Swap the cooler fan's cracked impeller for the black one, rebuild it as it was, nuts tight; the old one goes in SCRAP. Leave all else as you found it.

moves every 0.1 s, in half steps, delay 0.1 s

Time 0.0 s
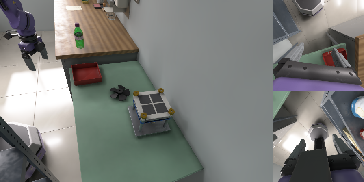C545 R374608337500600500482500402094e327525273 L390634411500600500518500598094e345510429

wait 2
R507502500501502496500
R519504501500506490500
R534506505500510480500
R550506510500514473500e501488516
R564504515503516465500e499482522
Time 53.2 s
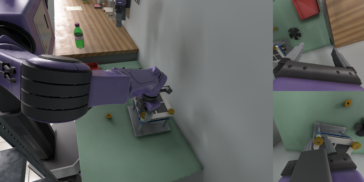C545 R524641347501600500442500581040e474547292 L488592469500600500517500599094e412503473

hold
R498500499500508500500
R498500499500546500500
R500500500500588500500
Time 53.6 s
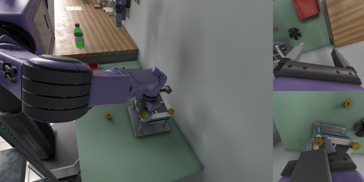C545 R524641347500600500443500582040e474547292 L488592469500600500517500599094e412503473

R500498500500622500500e503472520
R502498501500638500500
R500498500500642500500
R500500500500644500500
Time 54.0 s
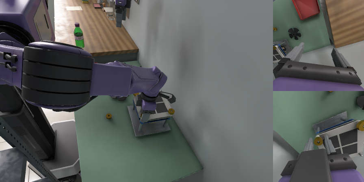C545 R524641347500600500505500600040e475543295 L488592469500600500517500599094e412503473

R500500500500644500500e502462534
R500500500500644500500
R500500500500642500500
R500498500500642500500
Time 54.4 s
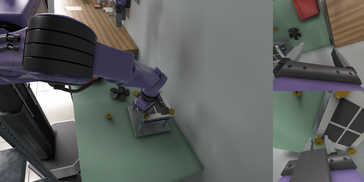C545 R524642347500600500576500565040e475537301 L488592469500600500517500599094e412503473

R500498500500642500500
R500498500500644500500e500460554
R500500500500644500500
R501500498500644500500
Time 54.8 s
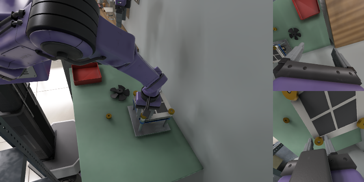C545 R524641347500600500599500490040e475530310 L488592469500600500517500599094e412503473

R501500498500642500500
R500498500500642500500
R500498500500642500500
R500498500500642500500e494480565
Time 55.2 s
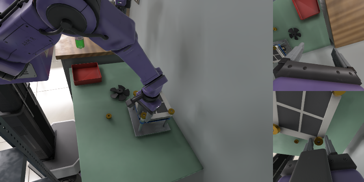C545 R524642347500600500569500427040e475524320 L489592469500600500517500599094e412503473

R500500500500642500500
R500500500500642500500
R500500500500642500500
R500500500500644500500
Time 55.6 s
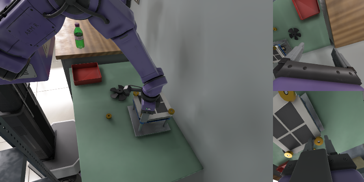C545 R524641347500600500485500401040e474521331 L488592469500600500517500599094e412503473

R500500500500644500500
R500498500500642500500e495498558
R500498500500642500500
R500498500500642500500
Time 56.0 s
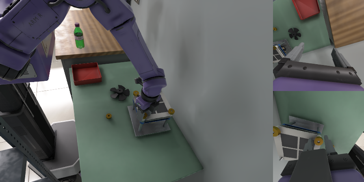C545 R524641347500600500418500443040e473520342 L488592469500600500517500599094e412503473

R500500500500642500500
R500500500498642499500
R500500500498642499500
R500500500500642497500
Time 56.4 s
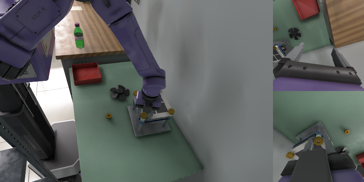C545 R524641347499600500401499511040e472521352 L488592469500600500517500599094e412503473

R500500500501642498500
R500500500501636498500
R500500500500598500500
R500500500500554500500
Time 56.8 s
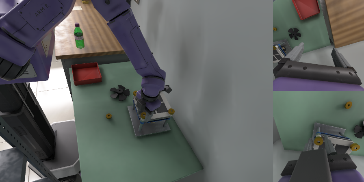C545 R524641347500600500446500584040e470524360 L488592469500600500517500599094e412503473

hold
R500500500500504500460
hold
hold
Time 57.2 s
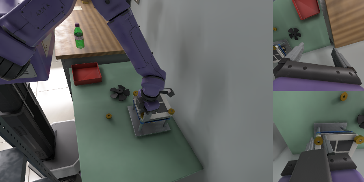C545 R524641347500600500459500591032e470524363 L488592469500600500517500599094e412503473

hold
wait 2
R500500500500456500500
R500500500500410500500
R498500499500374500500
